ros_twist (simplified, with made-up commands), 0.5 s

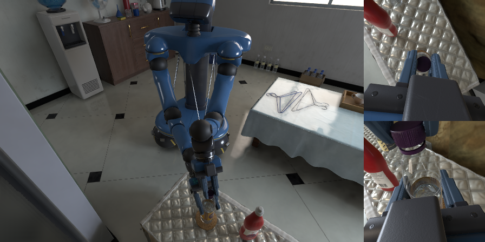R 810 223 107, 83 49 -27, 51 -86 1, 55. L 802 218 205, 50 28 -82, 48 -88 0, 27. Camera 1153 214 811, -75 -20 -64, -24 97 -2

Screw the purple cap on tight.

right_twist: {linear: {x: 0.000, y: 0.000, z: 0.000}, angular: {x: 0.00, y: 0.00, z: 0.00}}
right_gripper: {position: 0.051}
left_twist: {linear: {x: 0.001, y: -0.005, z: 0.000}, angular: {x: 0.00, y: -0.01, z: -1.27}}
left_gripper: {position: 0.022}
